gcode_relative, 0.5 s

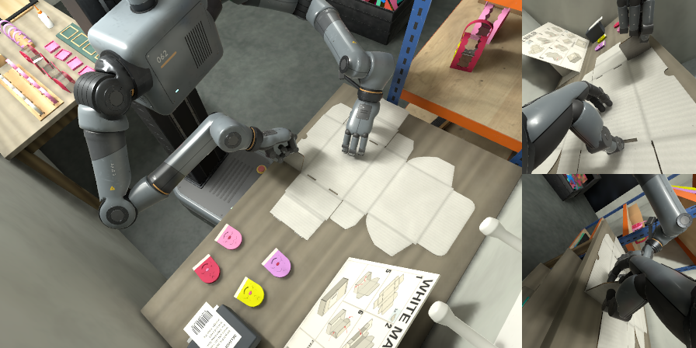R 429 -20 43, 43 -4 -90, 30 95 10, 0, tips 19 41 103, 26 66 108, 6 42 65, -13 40 61. L 559 134 18, 1 -1 -100, -21 98 -1, 63, tips 16 -5 123, 27 -86 124, 6 -85 124, -16 -80 121. Base. Camera 741 -410 869, -37 32 -87, 82 55 -15

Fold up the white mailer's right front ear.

T1 M100 (thumb) 0.7 10.3 -3.5
T1 M100 (index) -1.3 -9.2 -1.4
T1 M100 (middle) 0.0 1.9 -1.6
T1 M100 (ring) -0.1 1.0 -2.8
T2 G91 G1 X0.0 Y0.0 Z0.0 A0.0 B0.0 C0.0 S61.3
